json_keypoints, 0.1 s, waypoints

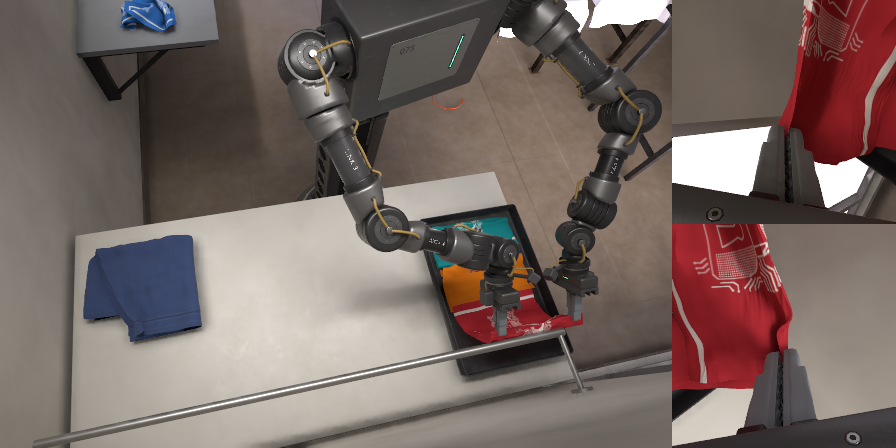R 700 -1 999, 78 -19 -59, 57 -15 81, 2. L 750 199 999, 78 -19 -59, -57 14 -81, 2. Base. Camera 670 -529 2089, -34 23 -91, 43 90 7
{"right": {"points": [605.9, 22.3, 1070.2, 693.6, 0.6, 990.4, 706.3, -2.7, 1008.3]}, "left": {"points": [655.5, 222.3, 1070.2, 743.2, 200.7, 990.4, 755.9, 197.4, 1008.5]}, "base": [0.0, 0.0, 0.000]}

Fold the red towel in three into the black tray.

{"right": {"points": [623.0, 16.8, 1047.6, 713.6, -4.3, 971.1, 724.6, -7.3, 987.6]}, "left": {"points": [680.2, 220.1, 1054.6, 769.7, 198.6, 976.9, 781.1, 195.6, 993.5]}, "base": [0.1, 0.0, 0.001]}
